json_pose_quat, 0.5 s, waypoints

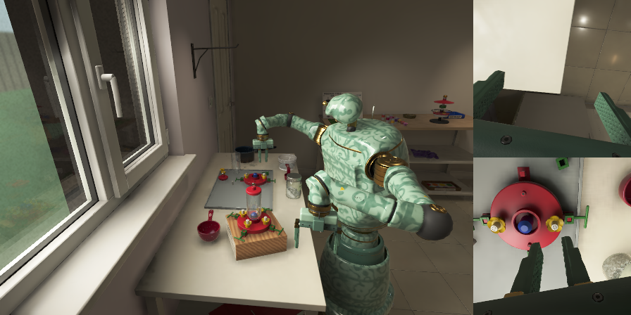R 419 -353 943, 1 8 -100, -99 14 0, 24. L 460 380 934, 6 11 -99, -90 44 0, 110. Base. Camera 826 1015 1525, -17 -91 -37, -98 20 -4
{"right": {"position": [0.419, -0.353, 0.943], "rotation": [0.030, -0.656, 0.754, 0.026], "gripper": 0.024}, "left": {"position": [0.460, 0.380, 0.934], "rotation": [0.055, -0.526, 0.848, 0.033], "gripper": 0.110}, "base": [0.000, 0.000, 0.000]}

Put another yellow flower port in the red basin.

{"right": {"position": [0.499, -0.410, 1.043], "rotation": [-0.030, -0.672, 0.739, -0.033], "gripper": 0.045}, "left": {"position": [0.460, 0.381, 0.935]}}
